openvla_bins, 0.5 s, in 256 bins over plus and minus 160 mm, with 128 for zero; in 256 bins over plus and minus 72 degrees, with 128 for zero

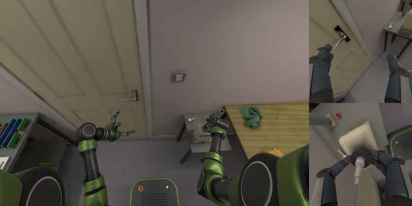R 406 180 981, 2 50 87, -29 83 -47, 38, tips 0 -28 144, 12 27 146, -12 27 146. L -176 117 768, 38 -30 87, 64 77 -2, 126, tips 0 75 145, 12 -74 147, -12 -74 147. Base. Camera 1138, 0 -57 -82

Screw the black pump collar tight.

127 129 129 127 127 129 91 128 99 139 128 152 135 128 151 134 128 128 128 128 128 128 255 128 128 128 128 128 128 128 128 128 128 128 128
